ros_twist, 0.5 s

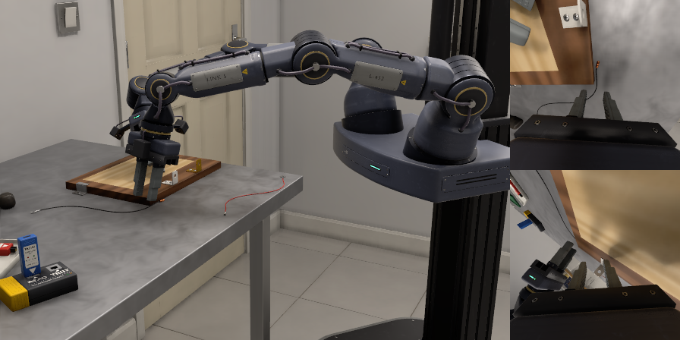R 666 -107 906, 8 81 -59, -55 -45 -70, 31. L 722 18 887, 24 6 -97, -51 86 -7, 31. Camera 1016 1336 1372, -36 -88 -31, -92 38 -1

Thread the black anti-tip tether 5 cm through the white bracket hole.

right_twist: {linear: {x: 0.000, y: 0.000, z: 0.000}, angular: {x: 0.00, y: 0.00, z: 0.00}}
right_gripper: {position: 0.031}
left_twist: {linear: {x: -0.001, y: 0.003, z: -0.039}, angular: {x: 0.02, y: -0.02, z: 0.00}}
left_gripper: {position: 0.014}
